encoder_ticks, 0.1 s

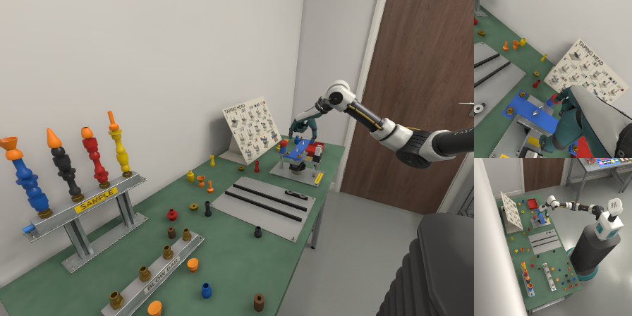R joints 27 48 100 47 -86 7, 517 -462 182, 0 0 -100, 100 0 0, 50, tips 15 4 123, 15 94 125, 6 43 74, -10 40 66, -21 39 60. Torso joints 378. Base. Camera 295 390 510, 48 -75 -44, -84 -54 -1
2356,2597,3184,2585,1074,2132,50,15,4,123,15,94,125,6,43,74,-10,40,66,-21,39,60,378,0,0,2048

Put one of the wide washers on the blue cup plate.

2296,2590,3308,2564,1044,2221,35,15,14,109,15,81,111,7,43,75,-10,40,66,-21,39,59,378,0,0,2048
